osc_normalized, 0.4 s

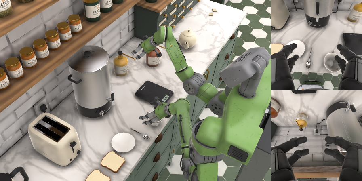R 700 -271 388, 66 0 -75, -1 100 0, 43, tips 18 -30 132, 18 28 131, -18 28 131, -18 -28 131. L 497 -67 175, 76 3 -65, 3 -100 -1, 110, tips 18 63 146, 18 -63 146, -18 -63 146, -18 63 146. Camera -60 934 1526, 38 -59 -72, -84 -54 0

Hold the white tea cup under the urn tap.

[0.003, -0.004, 0.004, 0.000, 0.000, 0.000, 0.35, 0.000, -0.010, -0.013, 0.000, 0.007, 0.003, 0.000, 0.007, 0.003, 0.000, -0.006, 0.003, -0.238, -0.346, -0.308, 0.015, -0.410, 0.010, -0.74, 0.000, 0.000, 0.000, 0.000, 0.000, 0.000, 0.000, 0.000, 0.000, 0.000, 0.000, 0.000]
